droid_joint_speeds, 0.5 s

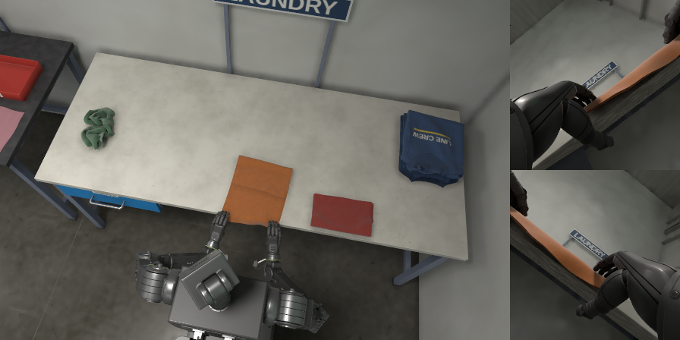R joints 4 26 -56 76 -116 -59 143, 464 -110 774, 91 16 -38, 37 6 93, 67, tips 12 0 104, 18 80 105, 3 80 105, -11 80 102, -23 79 90. L joints 20 28 -84 75 -95 -73 137, 468 94 774, 91 -16 -38, -37 7 -92, 67, tips 12 0 104, 18 -80 105, 3 -80 105, -10 -80 102, -23 -80 90. Torso joints 755. Base. Camera -108 -108 2467, 45 6 -89, 18 -98 2

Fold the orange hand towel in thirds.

[0.01, -0.01, 0.00, -0.02, -0.01, -0.01, 0.02, 0.19, 0.000, 0.000, 0.000, 0.000, 0.000, 0.000, 0.000, 0.000, 0.000, 0.000, 0.000, 0.000, 0.000, 0.000, 0.000, -0.04, -0.01, 0.06, -0.02, -0.06, 0.02, 0.02, 0.20, 0.000, 0.000, 0.000, -0.002, 0.005, 0.002, 0.000, 0.002, 0.002, 0.000, 0.000, 0.000, 0.000, 0.000, 0.000, 0.000, 0.000, 0.000, 0.000]
